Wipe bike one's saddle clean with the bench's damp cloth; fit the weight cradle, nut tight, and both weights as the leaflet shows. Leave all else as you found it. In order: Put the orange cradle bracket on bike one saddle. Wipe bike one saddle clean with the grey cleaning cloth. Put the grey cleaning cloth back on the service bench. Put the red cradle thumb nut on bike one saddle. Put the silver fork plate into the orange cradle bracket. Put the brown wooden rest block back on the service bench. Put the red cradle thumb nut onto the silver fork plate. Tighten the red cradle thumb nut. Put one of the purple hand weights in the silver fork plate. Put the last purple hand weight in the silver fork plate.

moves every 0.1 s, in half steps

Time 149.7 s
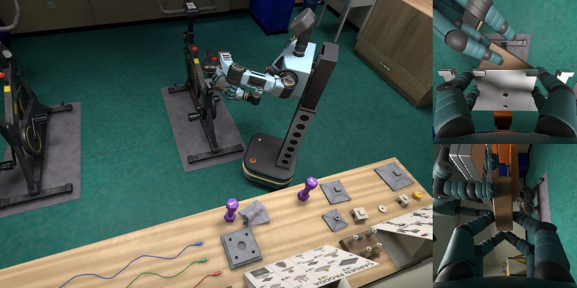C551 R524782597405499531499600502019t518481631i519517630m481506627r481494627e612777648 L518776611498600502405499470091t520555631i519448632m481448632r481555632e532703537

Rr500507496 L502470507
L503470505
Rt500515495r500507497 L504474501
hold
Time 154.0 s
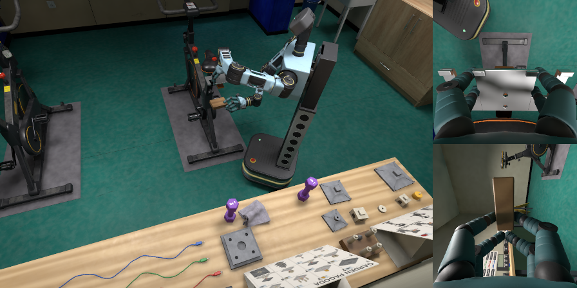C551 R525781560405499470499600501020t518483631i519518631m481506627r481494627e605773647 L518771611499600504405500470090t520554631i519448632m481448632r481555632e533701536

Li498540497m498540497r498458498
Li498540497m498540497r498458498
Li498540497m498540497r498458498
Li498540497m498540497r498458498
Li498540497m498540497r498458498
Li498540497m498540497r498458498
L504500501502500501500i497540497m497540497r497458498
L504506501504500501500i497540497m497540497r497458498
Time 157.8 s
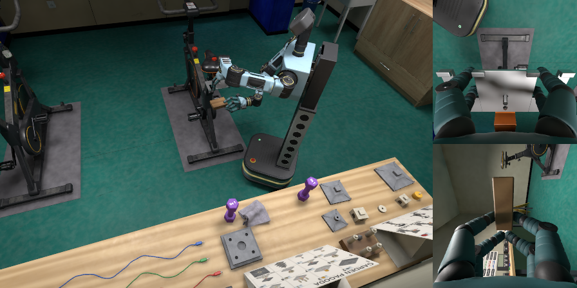C551 R525781560405499470499600501020t519482631i519518630m481507627r481493627e604773647 L519784612497600508404500471099t520559631i519444632m481444632r481559632e532706536

Ri500485494m500498499r500502499 Li500495500m500494500r500505500
Lt499502501m500496500r500501500
Ri500486495 L502496499m500498499
Rt500509497m500499499r500501499 L502480499
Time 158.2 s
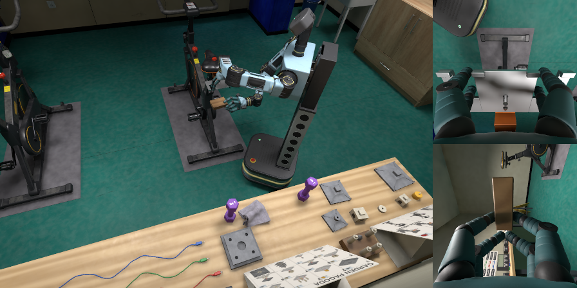C551 R526781560405499470499600501020t518482631i519518630m481507627r481493627e604773647 L519784612497600508404499471106t519562631i519439632m481439632r481561632e532706536

L503458497r500500499
L502430492
Rt500510497i500484494m500497499r500503499 L500408485500502500500
Rt500511496i500483493m500496498r500504498 L491410460498524499500
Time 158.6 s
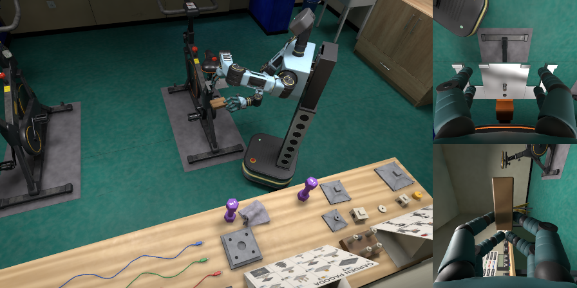C551 R525781560405499470499600501020t518482631i519518630m481507627r481493627e604773647 L519773611497600508404499472106t519562632i519439632m481439631r481561631e532702533

L476424428498556501500
L460448398497586503500
L449464378496602505500
L444476366496612505500
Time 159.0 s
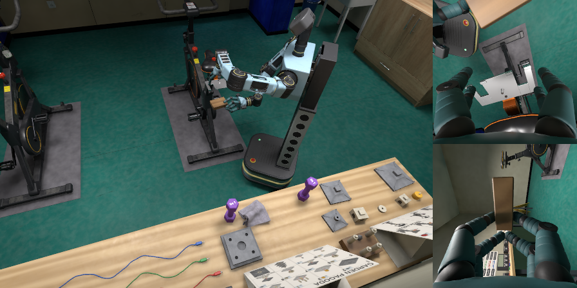C551 R525781560405499470499600501020t518482631i519518630m481506627r481494627e604773647 L512764595498600508401497516106t519562632i519439632m481439631r481561631e533699520

L445482362496614507500
L459494360496616507500e528512394
L479508362498618508500
L503522378498606506500
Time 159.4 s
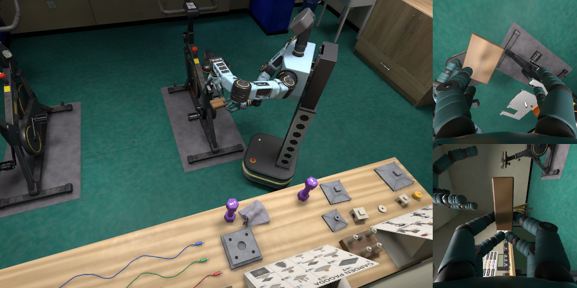C551 R525781560405499470499600501020t518482631i519518630m481506627r481494627e604773647 L506763576500600508425495566106t519562632i519439632m481439631r481561631e537702502

L520530399498590506500
R502498501499502502500 L524526434499560504500
L517516465499534502500
hold
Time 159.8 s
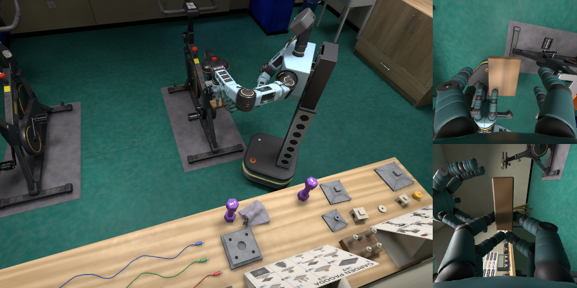C551 R525781559404499471498600501020t518482631i519518630m481506627r481494627e605773647 L509767562500600508459493591106t519562632i519439632m481439631r481561631e543705490

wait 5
L503498503
hold
hold
hold
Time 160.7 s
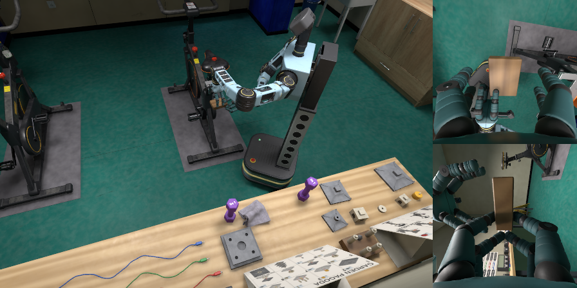C551 R525781559404498471498600501020t518482631i519518630m481506627r481494627e605773647 L509767562501600508459493591106t519562632i519439632m481439631r481561631e543705490

L501510502496502501500t500493499i500507499m500508500r500491500
L501522504494504500500t500489499i500511499m500511500r500489500
L500536506492506500500t500491500i500507500m500507500r500496500
L502544507491506502500t500494501i500511501m500512501r500488501
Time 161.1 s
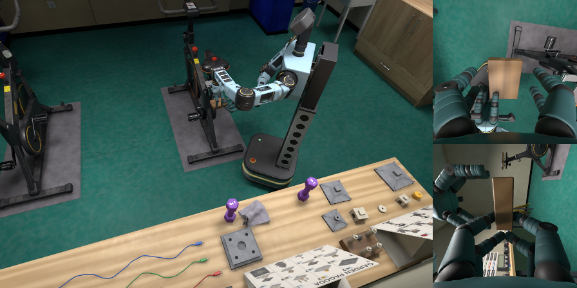C551 R525781559404499471498600501020t518482631i519518630m481506627r481494627e605773647 L509770562501600505461496592089t519552631i519448631m481447631r481553631e541706492

L503544505494506500500t500498500i500502500m500503500r500497500
L503540503t500491501i500513501m500512501r500486501
L504532501t500501500i500499500m500499500r500501500
L502524501t500501499i500498499m500497499
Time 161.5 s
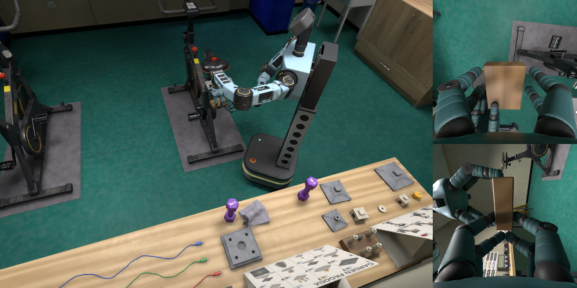C551 R525781560404499471498600501020t518482631i519518630m481506627r481494627e605773647 L509777563502600502463499593075t519546632i519456632m481455632r481544632e540708494

L502514501t500504499r500506499
hold
hold
Li500499500
hold
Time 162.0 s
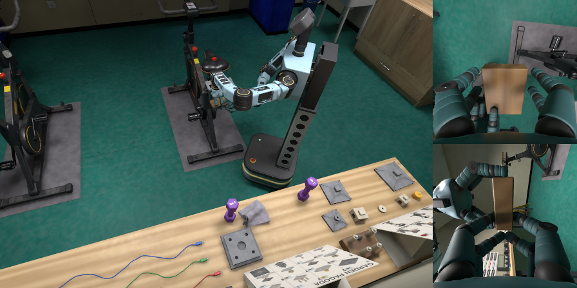C551 R525781559404498471498600501020t518482631i519518630m481506627r481494627e605773647 L509779563501600502463498593084t519550631i519450631m481450631r481550631e540709494

hold
Lt500488500i500512500m500513500r500488500
hold
Rt500512495i501483493m500496498r500504498 Lt500493500i500505500m500505500r500495500
Ri501483493 Lt500494500i500510500m500510500r500490500
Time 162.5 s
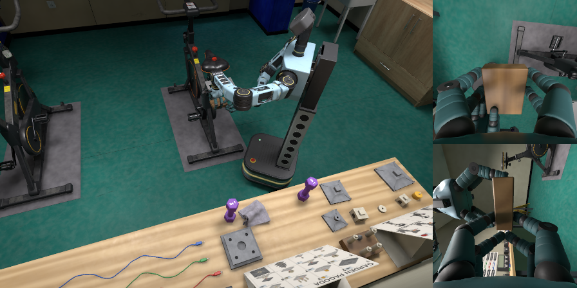C551 R525781560404498471498600501019t519482631i519518630m481506627r481494627e605773647 L509779563501600502463498593068t519541631i519457631m481458631r481542631e540709494

Rt500512496i501482493 Lt500485498i500524497m500525497r500476497
Rt500512496i501481493m500494498r500506498 Lt500475496i500539491m500539491r500462491
Rt500513495i501479491m500493497r500507497 Lt500474495i500539490m500540489r500462490
Ri501479491 Lt500477496i500537491m500537490r500464491
Ri501480492m500494497r500506497 Lt500479496i500534492m500534492r500468492
Rt500512496i501481493 Lt500481498i500531494m500531494r500471494
Ri501481493m500495498r500505498 Lt500483498i500529495m500529495r500473495
Ri501481493 Lt500484498i500527495m500528495r500474495
Rt500509497i501486495m500496498r500504498 Li500526495m500527495r500475495
Rt500503499i500495498m500499499r500501499 Lr500475496
Rt500499500i500501500m500501500r500499500 Li500526496
Rt500497500i500503500m500503500r500497500
Rt500495500i500505500m500505500r500495500
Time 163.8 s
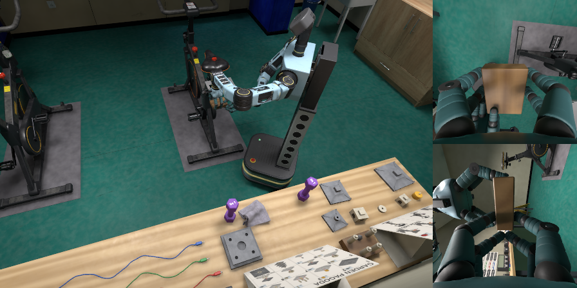C551 R525781559404498471498600501023t519481631i519520631m481508627r481492627e605773647 L509779563501600502463498593064t519540631i519460631m481460631r481540631e540709494

Rt500491499i500510500m500514502r500486502
Rt500493500i500508500m500515503r500485503
Rt500496500i500503500m500513503r500487503
Rm500509502r500491502
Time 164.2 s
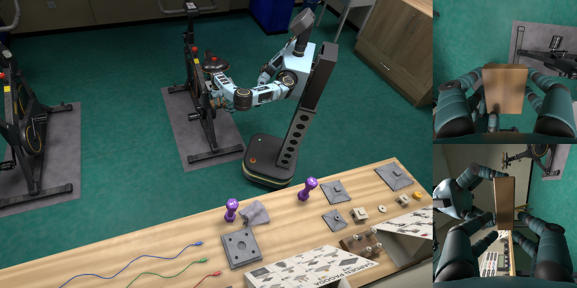C551 R525781559404498471498600501039t519473631i519528631m481521630r481479630e605773647 L509779563501600502463498593064t519540631i519460631m481460631r481540631e540709494

hold
Rm500503501r500497501 L500498500
L485498495
L468498488
